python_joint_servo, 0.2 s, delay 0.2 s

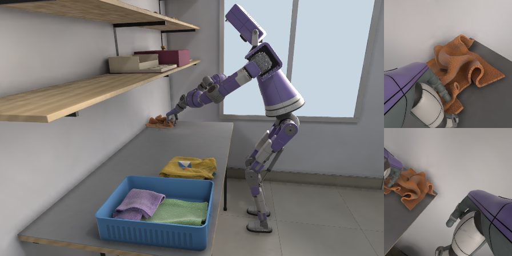R joints 59 49 -50 107 25 -58 47, 562 -203 123, 18 1 -98, 98 10 18, 24, tips 15 20 124, 15 74 125, 6 44 74, -10 40 66. L joints 76 2 -64 45 15 -49 53, 663 5 16, 7 -1 -100, -100 1 -7, 13, tips 15 -28 124, 16 -67 125, 6 -43 74, -10 -40 66. Torso joints 454. Base. Camera 125 1682 569, 21 -92 -32, -98 -21 -3
right.servo_j([1.034, 0.856, -0.864, 1.859, 0.439, -1.019, 0.815])
right.gripper.move(0.024)
right.move_thumb(0.015, 0.020, 0.124)
right.move_index(0.015, 0.074, 0.125)
right.move_middle(0.006, 0.044, 0.074)
right.move_ring(-0.010, 0.040, 0.066)
left.servo_j([1.325, 0.037, -1.119, 0.782, 0.269, -0.847, 0.929])
left.gripper.move(0.013)
left.move_thumb(0.015, -0.028, 0.124)
left.move_index(0.016, -0.067, 0.125)
left.move_middle(0.006, -0.043, 0.074)
left.move_ring(-0.010, -0.040, 0.066)
torso.move(0.454)
base.move(0.000, 0.000, 0.000)

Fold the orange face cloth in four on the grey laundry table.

right.servo_j([1.035, 0.855, -0.864, 1.859, 0.441, -1.019, 0.815])
left.servo_j([1.336, 0.016, -1.117, 0.732, 0.279, -0.824, 0.914])
left.gripper.move(0.000)
left.move_thumb(0.017, -0.052, 0.116)
left.move_index(0.019, -0.044, 0.117)
left.move_middle(0.006, -0.043, 0.069)
left.move_ring(-0.010, -0.040, 0.062)
